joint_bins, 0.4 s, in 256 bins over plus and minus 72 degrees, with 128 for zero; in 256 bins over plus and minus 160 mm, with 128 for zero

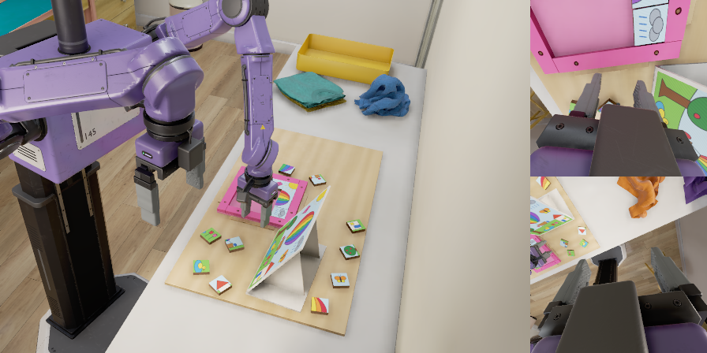R joints 140 36 58 74 -7 -128 77, 530 -247 1255, 0 0 -100, 0 -100 0, 94. L joints 130 7 17 112 -36 -30 141, 442 169 854, 0 0 -100, 100 -6 0, 51. Torso joints 775. Base. Camera 936 -708 1781, -38 69 -62, 85 52 7

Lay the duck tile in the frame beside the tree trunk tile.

128 128 128 129 128 128 128 255 115 114 153 112 120 111 107 139 129 128 128 128
